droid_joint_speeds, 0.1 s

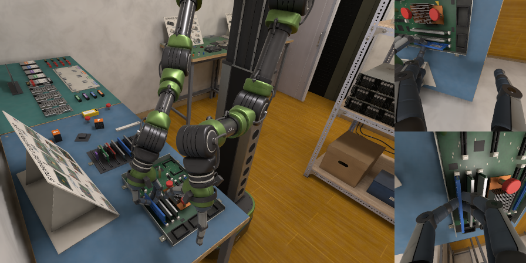R joints -36 42 33 -20 -49 -126, 601 155 43, -15 13 -98, -98 8 17, 0, tips 0 -9 144, 12 8 145, -12 8 146. L joints 11 21 86 -21 -91 -109, 614 327 146, 11 -28 -96, 14 96 -26, 126, tips 0 75 146, 12 -74 146, -12 -74 146. Torso joints 752. Base. Camera 908 609 702, -62 -55 -57, -70 71 7

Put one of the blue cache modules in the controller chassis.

[0.00, -0.05, 0.12, 0.02, -0.07, -0.03, 1.00, 0.000, -0.071, 0.020, 0.000, 0.070, 0.021, 0.000, 0.070, 0.020, 0.00, -0.01, 0.01, 0.00, 0.00, 0.00, 0.00, 0.000, 0.000, 0.000, 0.000, 0.000, 0.000, 0.000, 0.000, 0.000, 0.000, 0.000, 0.000, 0.00]
